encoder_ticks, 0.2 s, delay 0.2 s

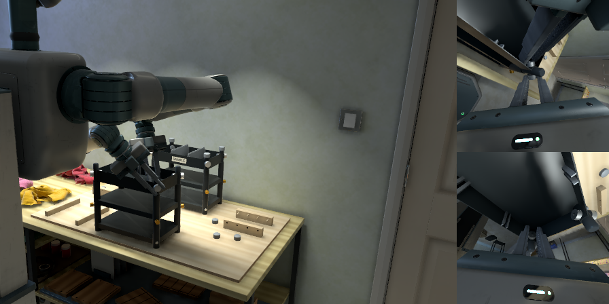R joints 90 11 -110 99 102 -96 42, 469 -83 1028, -27 -42 -87, 72 -68 10, 20. L joints 54 11 -88 133 21 -94 154, 427 -126 1027, 47 -44 -77, 56 -53 64, 23. Torso joints 866. Base. Camera -626 -879 1511, 87 41 -26, 44 -90 5
3072,2173,796,3179,3208,957,2527,20,2658,2179,1051,3560,2289,981,3797,23,866,0,0,2048

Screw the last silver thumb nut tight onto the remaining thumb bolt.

3095,2122,750,3198,3183,941,2622,10,2659,2179,1053,3557,2292,983,3796,0,866,0,0,2048
